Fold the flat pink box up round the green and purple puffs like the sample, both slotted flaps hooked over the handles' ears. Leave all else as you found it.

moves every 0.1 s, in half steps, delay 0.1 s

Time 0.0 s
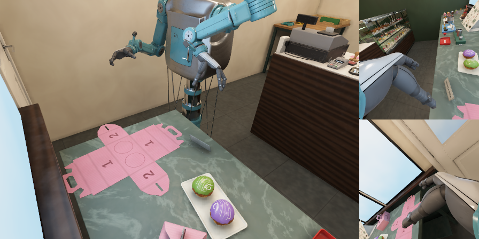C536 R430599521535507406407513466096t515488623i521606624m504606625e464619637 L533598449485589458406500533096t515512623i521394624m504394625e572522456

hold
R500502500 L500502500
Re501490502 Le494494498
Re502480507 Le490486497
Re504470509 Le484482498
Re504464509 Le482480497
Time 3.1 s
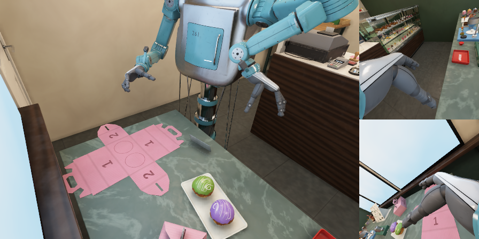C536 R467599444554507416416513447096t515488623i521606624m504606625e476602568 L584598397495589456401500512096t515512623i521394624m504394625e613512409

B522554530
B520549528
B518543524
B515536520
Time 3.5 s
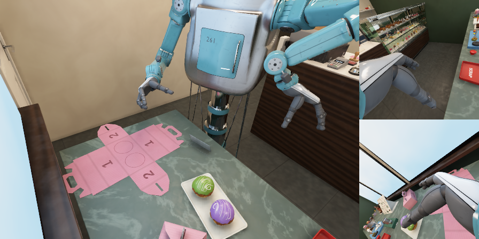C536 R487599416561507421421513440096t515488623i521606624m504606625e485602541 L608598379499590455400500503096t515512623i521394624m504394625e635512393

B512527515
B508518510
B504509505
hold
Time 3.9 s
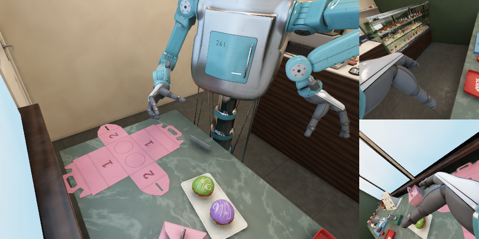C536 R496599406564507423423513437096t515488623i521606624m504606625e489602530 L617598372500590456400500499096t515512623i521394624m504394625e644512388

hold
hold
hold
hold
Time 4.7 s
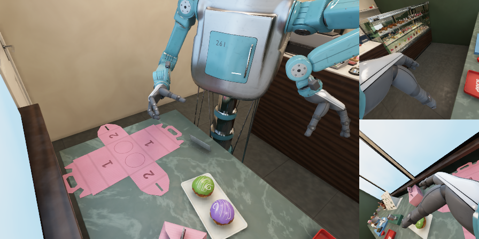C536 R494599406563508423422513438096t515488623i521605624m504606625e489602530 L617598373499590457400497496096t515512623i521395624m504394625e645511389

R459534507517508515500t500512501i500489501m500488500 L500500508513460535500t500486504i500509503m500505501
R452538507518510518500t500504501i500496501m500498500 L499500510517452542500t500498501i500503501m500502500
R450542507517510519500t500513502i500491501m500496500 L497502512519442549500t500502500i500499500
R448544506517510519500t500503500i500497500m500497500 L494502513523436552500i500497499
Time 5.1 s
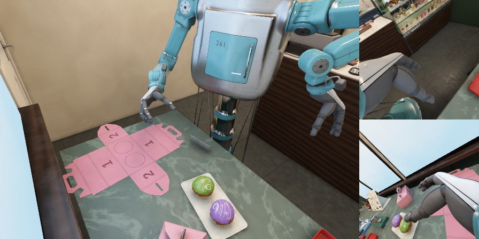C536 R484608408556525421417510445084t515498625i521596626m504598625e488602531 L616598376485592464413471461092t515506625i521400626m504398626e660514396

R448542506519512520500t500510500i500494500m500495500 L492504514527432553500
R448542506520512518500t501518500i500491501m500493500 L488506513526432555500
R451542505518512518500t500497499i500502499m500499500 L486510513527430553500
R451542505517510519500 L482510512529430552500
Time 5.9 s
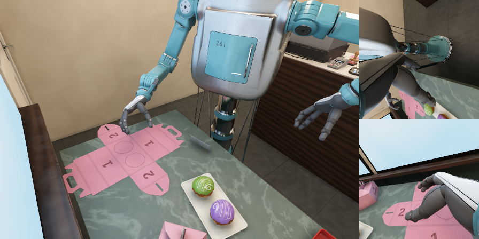C536 R462627410531559425408498460077t515501624i521593625m504593625e489603526 L607601380450581469519475405094t515509624i521401626m504398625e683542418

R451546503518510518500 L464516502541432547500e514554547
R456550500517510515500 L459516499543434545500
R468552495511508511500 L454516493546436542500
R482556489508504508500 L451518490551436541500
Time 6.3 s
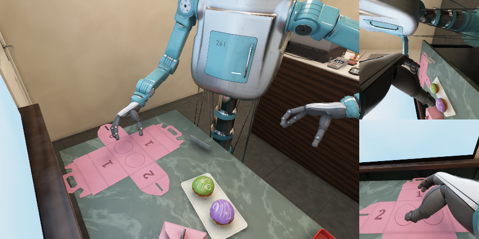C536 R452638410520569431407492465078t515500624i521593625m504593625e491603521 L598605380441573466564518425094t515509624i521401626m504398625e684553427

R492554485 L442520484556438539500
R497544487 L435522480557442533500
R498526491 L436522478557452526500
L440520477552460523500
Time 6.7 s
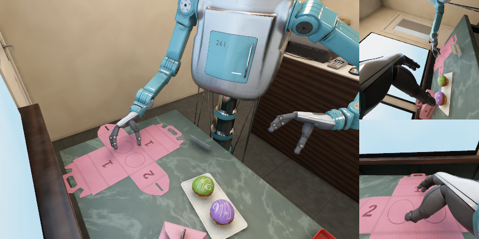C536 R451647408518571432407491465078t515500624i521593625m504593625e492604516 L586609376437572471577557473094t515509624i521401626m504398625e680566430

L448516479543470518500
L457512482534478512500
L476506489519488505500
L493502496
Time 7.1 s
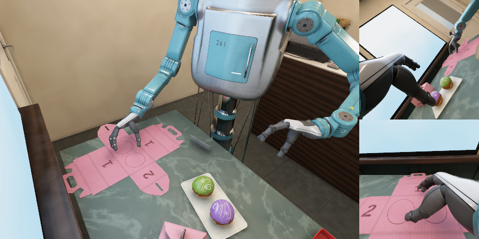C536 R451647408518571432407491466078t515500624i521593625m504593625e492604516 L577612372434572478574568502094t515509624i521401626m504398625e675572427

hold
hold
R499512502 L488502497508496502500
R499524504 L479506494515490504500
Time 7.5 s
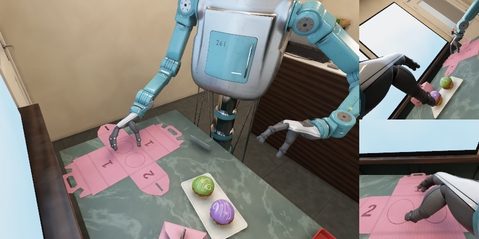C536 R451648408518571432407491466078t515500624i521593625m504593625e492604515 L576612372434572478573568504094t515509624i521401626m504398625e674573427

R498528501 L474508490519488505500
R498526499 L474508489522488504500
R500522500 L471508484526488505500
R501516502 L468510483529486506500
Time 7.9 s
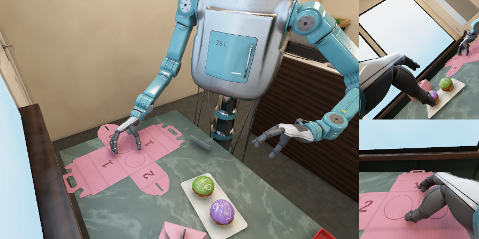C536 R451654408518571432407491465078t515500624i521593625m504593625e493604514 L570614370433573484570568522094t515509624i521401626m504398625e671575424

R502508509 L464512481532484505500
R505508520 L462512479534484505500
R507506533t497499500 L464510480534484505500
R511506543 L464510481534484503500
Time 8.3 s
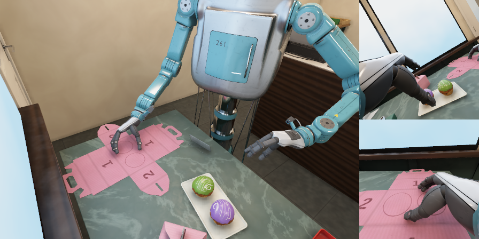C536 R452654412518571431407491466077t518501625i521593625m505594625e494604517 L562616366431573494563563546094t515509624i521401626m504398625e666576418

R518506547500502500500t496499499e516504546 L464510481534484503500
R526506547t495498499 L464510480534484503500
R533506547502502501500m499499500 L466510482535484502500
R537506546t494497499 L468508483533484501500
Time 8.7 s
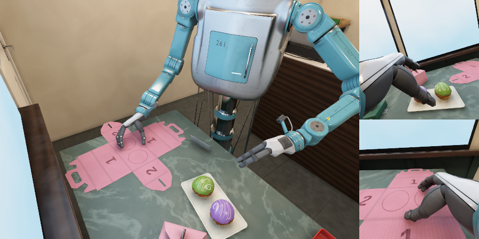C536 R456654421517570431406490467077t518502624i521593625m505594625e499605527 L555619362430571505555549568094t515509624i521401626m504398625e660574410

R538506544502502499500 L469508483533484501500
R538506542502504499500t493496499 L469508483534484499500
R541506541502504501500 L469508483534484499500
R542506541m499498500 L473510484532482499500
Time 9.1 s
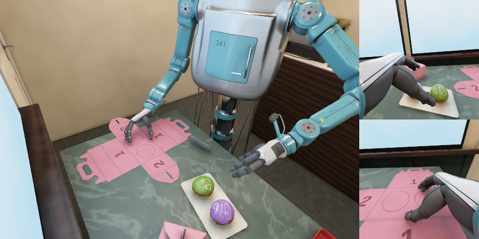C536 R465654430515571431405491469077t516502624i521593625m504594625e508605534 L547621358428568515544528585094t515509624i521401626m504398625e654570401

R542508541500502500500t494495500 L478516490528482495500
R541508539500504500500 L481524493525484492500
R540508536502504501500 L487532494521486491500
R538508534t493495499 L490538497517488490500
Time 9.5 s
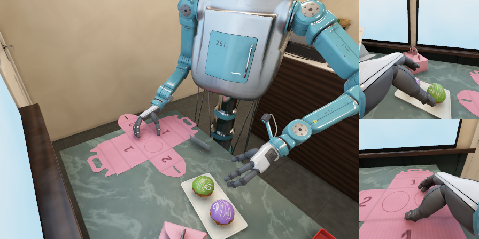C536 R472654436514570430405491472076t516502625i521593625m504593625e519604540 L544625357429568518536512593094t515509624i521401626m504398625e648567396

R532508528502502501500t493494498 L491538502515488490500e472492482
R523508523 L493536502515490490500e473490484
R513508514 L496522501510494494500e484496491
Rt493494498
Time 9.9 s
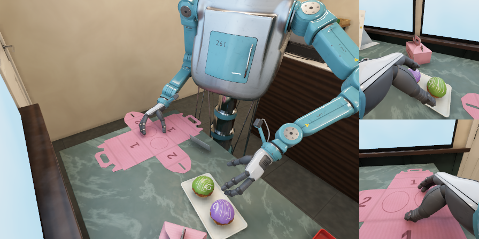C536 R476654440513570430404491473077t516501625i521593625m504592625e524603543 L543632357432570521530500596094t515509624i521401626m504398625e643566393

Rt492495498m500501500 L500502500
hold
hold
R506508510t492494499 L487510503500502500500
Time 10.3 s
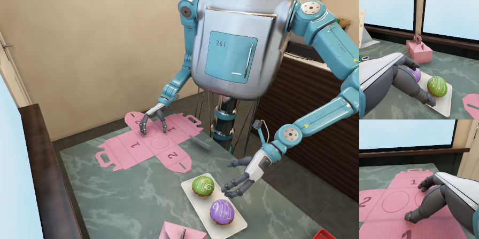C536 R476654440513570430404491473077t516501624i521593625m504593625e524603543 L543632357432570521530500596094t515509624i521401626m504398625e643566393

R508508517 L474522503501504498500
R508508523502500501500t492495499 L463534504501506498500
R508508525502502501500 L457540505500506500500
R508508523 L458544509500506500500
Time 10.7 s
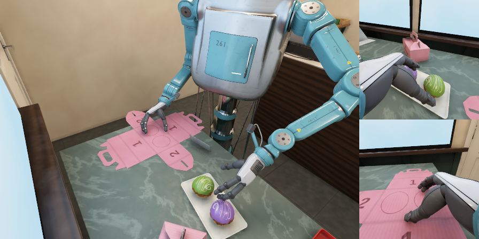C536 R477654444513570430404492474079t516499624i521593625m504593625e526601545 L536639358433571524533500594094t515509624i521401626m504398625e634570393

R507508521 L459542511
Rt492497498 L461538512
R502508509t492498499m500501501 L465536513
L473530509
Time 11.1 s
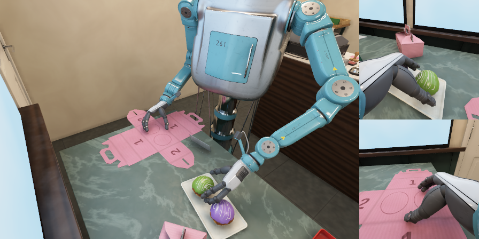C536 R478654446513570430404492474080t516499624i521593625m504593625e528601547 L528647361434571525535500594094t515509624i521401626m504398625e625577396

L481522507
Rt491498499m499501500 L490510506
Rt491499499
R501508504
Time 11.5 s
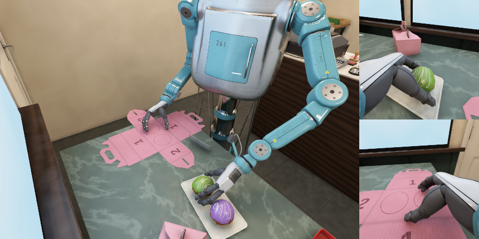C536 R478654446513570430404491474079t516499624i521593625m504593626e528601547 L525650362434571525535500594094t515509624i521401626m504398625e622580398

L501500498t500496500i500498499m500503500
Lt500490500i500504499m500508500
Lt500487500i500507499m500512500
Lt500489500m500512500
Rt491499498 Lt500495500i500507499m500505500
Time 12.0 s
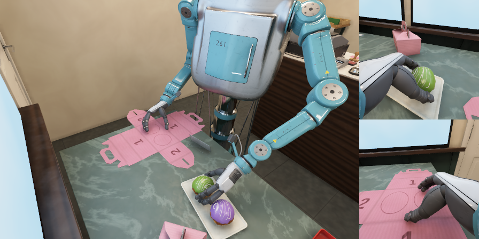C536 R478654446513570430404492474079t515499624i521593625m504594626e528601547 L526650361434571524535500594076t516498624i521407626m504407625e622580398

Lt500497500i500504500m500504500
Rt491500498 Li500501500m500501500
Rt491500499 Lt500494500i500501500m500502500
Rm499500499
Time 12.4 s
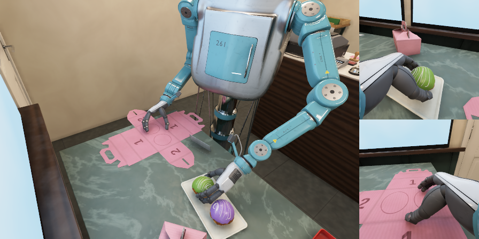C536 R478654446513570430404491474079t514500623i521593625m504594625e528601547 L526650361434571524535500594068t515494624i521409625m504412625e622580398

Rt492501500 Li500502500
Lt500495500i500503500m500502500
hold
Rt492501499 Lt500497500
Lm500502500
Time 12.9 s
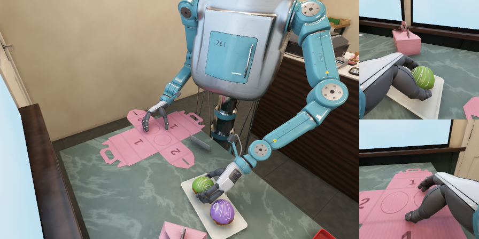C536 R478654446513570430404492474078t515500624i521593625m504594625e528601547 L526650361434571524535500594064t515491624i521411625m504413625e622580398

Rt492501499m499499501
Rt492502500
Lt500499500
Rt493502500 Li500501500
Rm500498501
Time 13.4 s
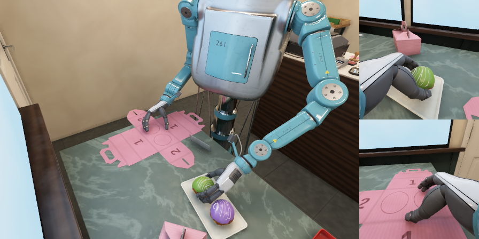C536 R478654446513570430404491474078t515501624i521593625m504594625e528601547 L526650361434571524535500594064t515492624i521411625m504414625e622580398

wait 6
Rm500498499
hold
hold
hold
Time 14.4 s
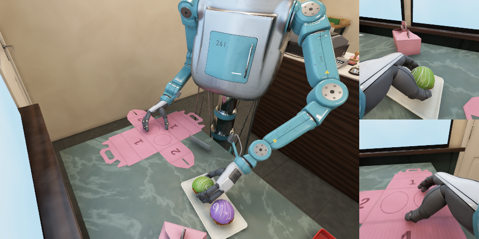C536 R478654446513570430404492474077t515501624i521593625m504592625e528601547 L526650361434571524535500594064t515492624i521411625m504414625e622580398

Rm499500500
hold
hold
Rt493501500m499500501
hold
Rm499501501
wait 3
Rt493500499
Rm499502500
hold
Rt493500499
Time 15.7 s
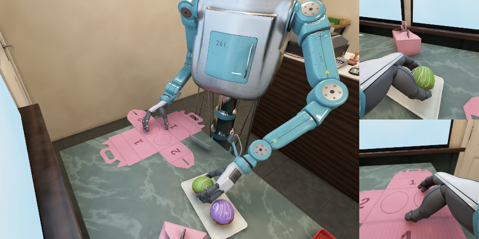C536 R478654446513570430404491474077t515501624i521593625m504593625e528601547 L526650361434571524535500594064t515492624i521411625m504414625e622580398

hold
Rm500502500
hold
Rm500503500
Rt493499499
Rm499502500
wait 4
Rm499500500
hold
Rt493499500
hold
hold
hold
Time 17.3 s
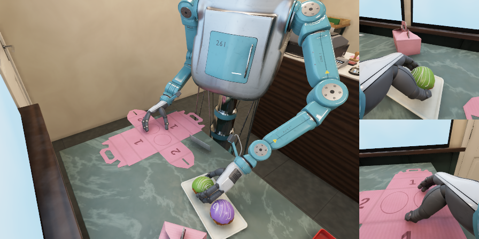C536 R478654446513570430404492474078t515500625i521593625m504594625e527601547 L526650361434571524535500594064t515492624i521411625m504414625e622580398

Rm499500500
hold
Rm499499500
hold
hold
Rm500499501
Rt494499499
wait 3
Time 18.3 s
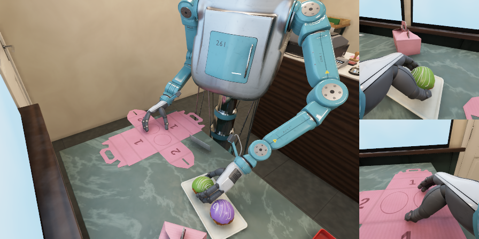C536 R478654446513570430404491474078t515500624i521593625m504594626e528601547 L526650362434571524535500594064t515492624i521411625m504414625e622580398

hold
Rm499499500
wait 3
Rm499499499
hold
R501506502
R499496502t493500499 L498486499
R498482501 L498470499
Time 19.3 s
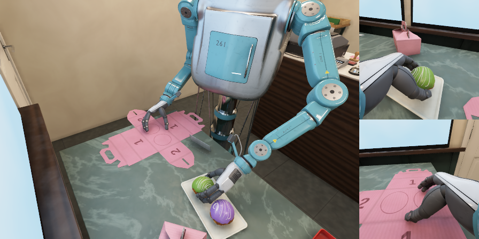C536 R478654446513570430404492474078t514500624i521593625m503593625e528601547 L525649361434571524535500594064t515492624i521411625m504414625e623579397

R490462497503500503500t495500499m501500501 L499450502
R482448489505498504500t502500500e466500511 L496438505
R463446477513494506500t505500501e424506504 L484440527500502500500
R441450467521492506500t506500501e397512483 L469452551500504500500e502478486
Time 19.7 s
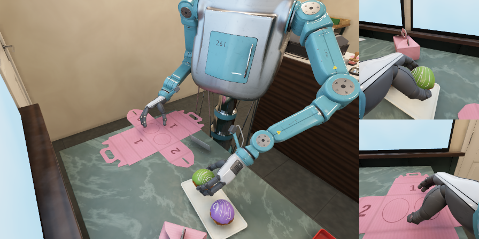C536 R474644444512574434405490472078t511500624i521593625m504593626e520601549 L524638364434571524535500594064t515492624i521411625m504414625e626572393

R430454460527492508500e390512463 L455472572500506500500e487498496
R429458457526490510500 L446490582500508500500e473516507
R431472449526490510500 L443500590500508500500e465528515
R431486443529490508500 L443502590500506500500e462528518
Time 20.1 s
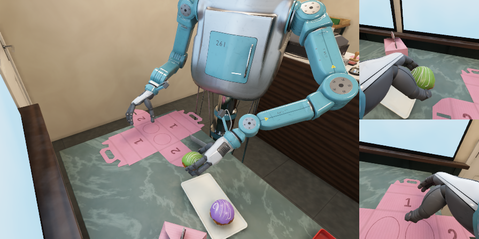C536 R459637435511586450407491464078t515500624i521593625m504593626e497603539 L514634380435571527539500592064t515492624i521411625m504414625e622574394

R435498434529490508500 L443502590500506500500e457528519
R440508431526490510500 L445502591502508501500e454528522
R443512430526492510500 L445500591500508500500e452526524
R443512430526492510500 L446500589500506500500e447524527
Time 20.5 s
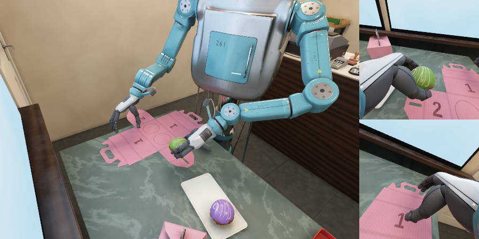C536 R446638422508595470411493456078t515500624i521593625m504593626e483601518 L502634400437571531544500590064t515492624i521411625m504414625e612580398

R443516430524490509500 L444502588500506500500e444524530
R443520430525490507500 L444502588500506500500e442524536
R448528435525492507500 L445502591500506500500e441522540
R451534445524492509500 L445502591500506500500e441518541
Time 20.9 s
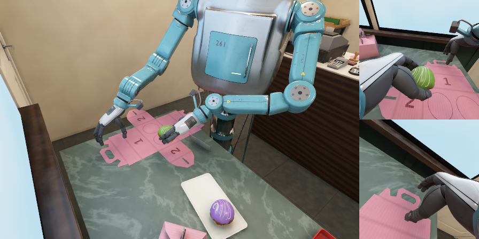C536 R434643408504599489414498449078t515500624i521593625m504593626e476593496 L490635419438571533547500588064t515492624i521411625m504414625e600585405

R462534458519494507500 L445502591500508500500e439514545
R473528470513496506500 L444500588499508502500e438512549
R486516484507498504500 L446502589499506502500e439510554
R495506495 L449506585500506500500e443508557
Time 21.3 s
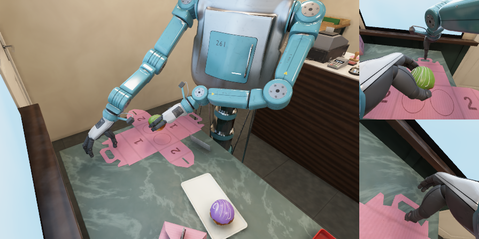C536 R428648402500600500416500446078t515500624i521593625m504593626e475585481 L478635438439571536552500586064t515492624i521411625m504414625e587588416

L460522568e453508555
L473542544500502500500
L488554521500502500500
L496552507
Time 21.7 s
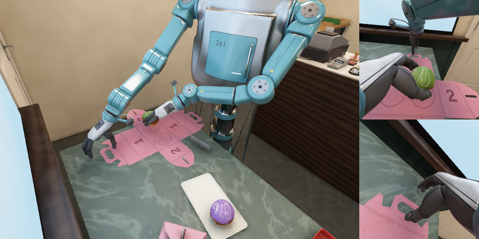C536 R428649402500600500416500446078t515500624i521593625m504593626e475585481 L472643448440571538554500584064t515492624i521411625m504414625e579590427

L500544500
L500534500
L501520498
hold
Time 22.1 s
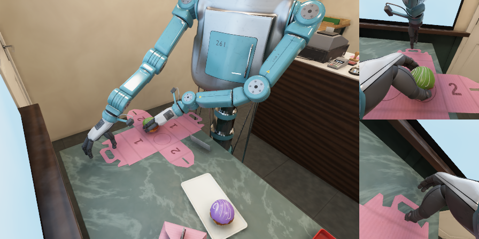C536 R428649402500600500416500446078t515500624i521593625m504593626e475585481 L472650448441571538554500584064t515492624i521411625m504414625e579592431

hold
hold
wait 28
Rt500498500i499503500m500492499
Rt500494500i497507500m500468487
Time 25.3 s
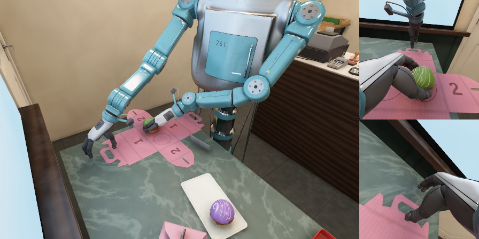C536 R428649402500600500416500446078t515500624i521594625m504592625e475585481 L472650448441571538554500584064t515492624i521411625m504414625e579592431

Rt500490499i495510499m501456468
Rt500490499i495509499m502462455
Rm502481462
hold
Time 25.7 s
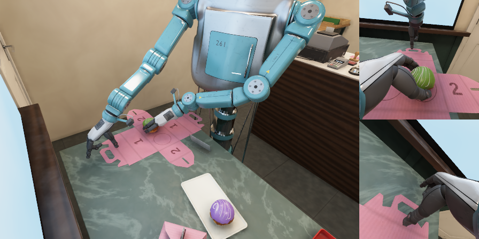C536 R428649402500600500416500446071t515489623i516605624m506545582e475585481 L472650448441571538554500584064t515492624i521411625m504414625e579592431

hold
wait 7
Rt500509501i500495501 Lt500499500i500501500m500499500
Rt500514501i500489501 Lt500505501i500497501m500495500
Rt500515499i500488500 Lt500511501i500492501m500489500
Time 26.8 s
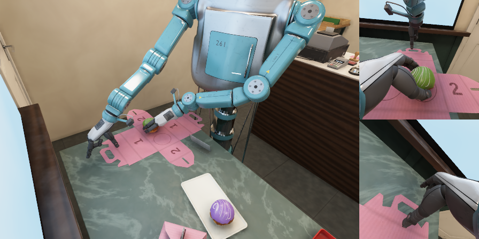C536 R428649402500600500416500446064t515493624i515600625m506544575e475585481 L472650448441571538554500584065t515492624i521410625m504413625e579592431

Rt500512494i500492499 Lt500513500i500491500m500488500
Rt500512487i500492491 Lt501510499i500493499
Rt501511484i500488483
Rt501509488i501489484 Lt500502500
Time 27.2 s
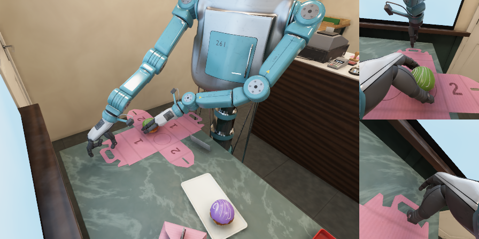C536 R428649402500600500416500446036t516513613i515583618m506544575e475585481 L472650448441571538554500584091t515506624i521400625m504401626e579592431

Rt501511494i501491490
Rt500506499i500499500
Rt500502499i500498499m500500498
Rt500501499i500496499m500500499
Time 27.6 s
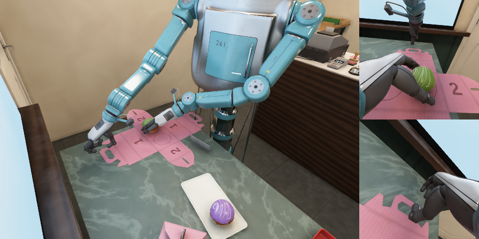C536 R428649402500600500416500446024t516521607i516576609m506544575e475585481 L472650448441571538554500584092t515507625i521400625m504400626e579592431

Rt501502499i501494498
Ri501495500
hold
Rt500501500i500499500
